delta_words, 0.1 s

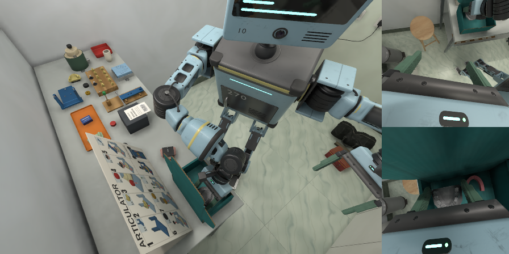R 47 711 201, -46 83 -33, -58 0 81, 73. L 390 498 169, -49 86 -12, -24 0 97, 110. Base. Camera 781, 1 80 60, 100 -1 0

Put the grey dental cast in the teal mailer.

R left 10 down 27 near 7 tipaway 0 close 10 L right 0 B500500500
